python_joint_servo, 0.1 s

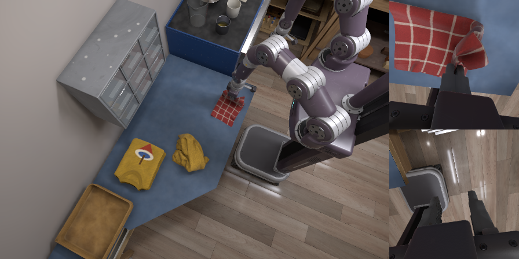R joints 30 36 33 111 -27 0 -3, 314 -336 923, 1 0 -100, 0 -100 0, 44. L joints -28 66 10 92 1 12 25, 412 -2 848, 0 0 -100, -4 -100 0, 3. Torso joints 839. Base. Camera 369 620 1957, 14 -30 -94, -91 -42 0
right.servo_j([0.525, 0.625, 0.568, 1.943, -0.468, -0.004, -0.054])
right.gripper.move(0.044)
left.servo_j([-0.493, 1.158, 0.174, 1.599, 0.025, 0.210, 0.431])
left.gripper.move(0.003)
torso.move(0.839)
base.move(0.000, 0.000, 0.000)

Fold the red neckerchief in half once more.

left.servo_j([-0.457, 1.164, 0.188, 1.605, 0.000, 0.188, 0.408])
left.gripper.move(0.005)
